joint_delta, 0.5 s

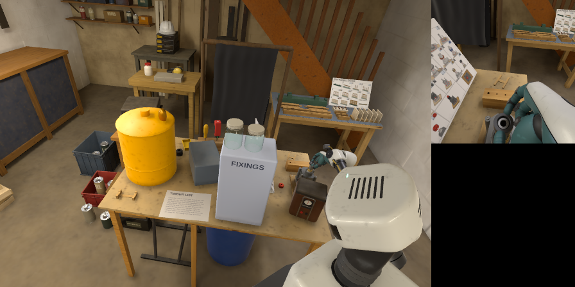R joints 36 52 51 57 -51 24, 537 -673 197, 42 35 -84, 66 -75 1, 15, tips 17 25 107, 17 67 108, 6 45 63, -10 42 56, -22 42 51. Torso joints 410. Base. Camera -62 356 1038, 69 -44 -57, -50 -86 5

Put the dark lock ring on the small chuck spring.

R507485463505522469485t500505498i501492497m500500500r500500500l500500500 B500500500
